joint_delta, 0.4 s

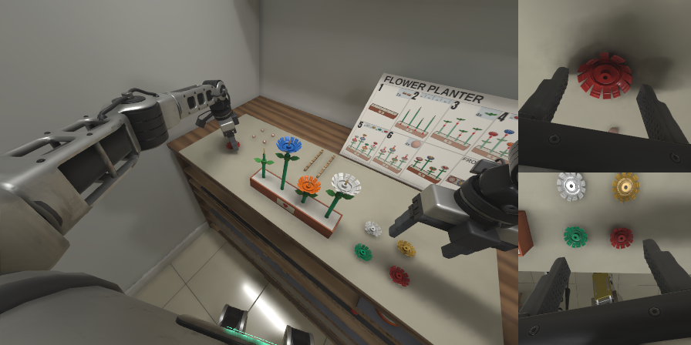R joints 109 68 -112 133 -88 82 74, 320 -247 135, 0 0 -100, -19 -98 0, 79. L joints 79 20 -89 26 -84 73 -52, 635 268 37, 10 -15 -98, 83 56 0, 74. Torso joints 435. Base. Camera 116 20 468, 65 17 -74, 26 -97 0

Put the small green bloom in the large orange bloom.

R450423457490436429427486 L486481502463503490478478 T503 B500500500
